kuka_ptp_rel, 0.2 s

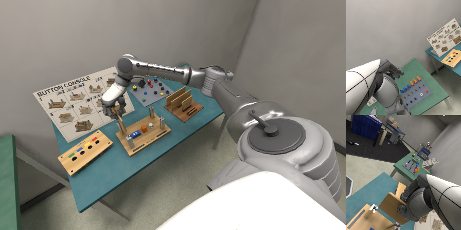R joints 55 49 -46 100 99 -71 -42, 624 -128 1027, 0 5 -100, -6 100 5, 1, tips 17 42 133, 23 60 134, 5 59 132, -11 44 72. L joints -13 88 69 123 102 -105 30, 368 532 1379, 0 0 -100, -100 0 0, 104, tips 9 10 133, 25 -112 135, 7 -113 135, -11 -113 131. Torso joints 814. Base. Head -38 47. Camera 118 -46 1513, 53 -42 -73, -62 -79 0

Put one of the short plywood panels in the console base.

R: PTP_REL {A1 0.21, A2 -0.86, A3 -0.39, A4 -0.67, A5 -0.18, A6 -0.16, A7 -0.50}
R: GRIP(0.2)
